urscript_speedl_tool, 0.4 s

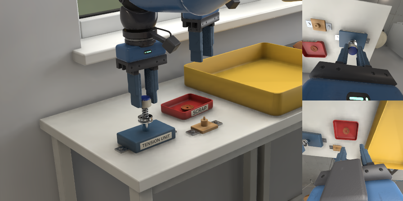R 104 328 1169, 0 100 0, 54 0 84, 44. L -35 372 999, 0 100 0, -83 0 -56, 28. Base. Camera 472, -2 35 94, 100 5 0

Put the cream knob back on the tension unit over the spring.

speedl(in_tool([0.000, 0.000, 0.000, 0.00, 0.00, 0.00]), a=5) # right
rq_move(136) # right
speedl(in_tool([0.001, 0.001, 0.000, 0.00, 0.00, 2.07]), a=5) # left
rq_move(255) # left
set_base([0.000, 0.000, 0.000])
